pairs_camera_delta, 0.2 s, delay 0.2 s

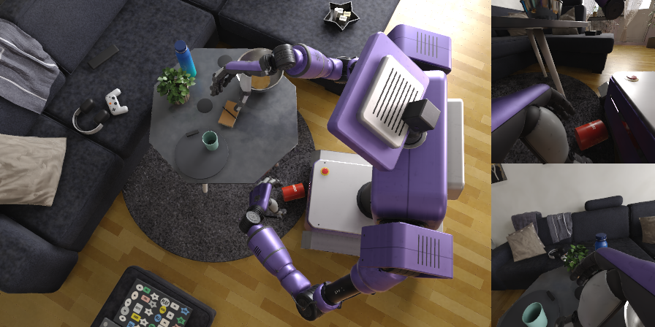R -89 -296 1785, -40 74 53, -78 -59 24, 105, tips 26 16 218, 37 147 219, 7 147 219, -22 148 213, -48 152 191. L 190 185 2115, 58 18 79, 15 93 -33, 123, tips 26 -7 217, 36 -156 220, 7 -156 219, -22 -157 213, -47 -155 191. Camera 2266, -5 -31 -95

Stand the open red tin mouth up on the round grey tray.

R: position x=+0 y=+0 z=+0 rotation rx=-0.1 ry=-0.1 rz=+0.0 grip=+1 thumb thumb_x=+0 thumb_y=+0 thumb_z=+0 index index_x=+0 index_y=+0 index_z=+0 middle middle_x=+0 middle_y=+0 middle_z=+0 ring ring_x=+0 ring_y=+0 ring_z=+0 little little_x=+0 little_y=+0 little_z=+0 | L: position x=+8 y=-50 z=+35 rotation rx=+0.1 ry=-0.6 rz=+1.7 grip=-1 thumb thumb_x=+0 thumb_y=-1 thumb_z=+1 middle middle_x=+0 middle_y=+0 middle_z=+0 little little_x=-1 little_y=-5 little_z=-2
